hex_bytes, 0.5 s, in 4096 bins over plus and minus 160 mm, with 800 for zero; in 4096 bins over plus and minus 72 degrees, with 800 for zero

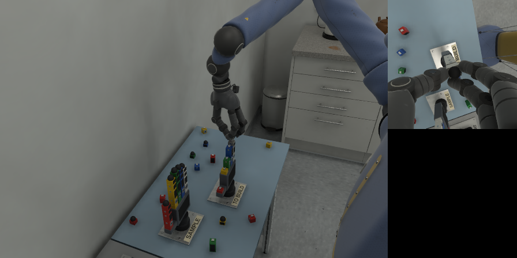R 101 676 989, 15 99 -6, 72 -15 -67, 5, tips 0 -16 175, 15 19 178, -15 2 176. Base. Camera 941, -2 55 83, 100 4 0

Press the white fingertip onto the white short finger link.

7EC81781E81D7C9801FFF800800800800800800800800800800800800
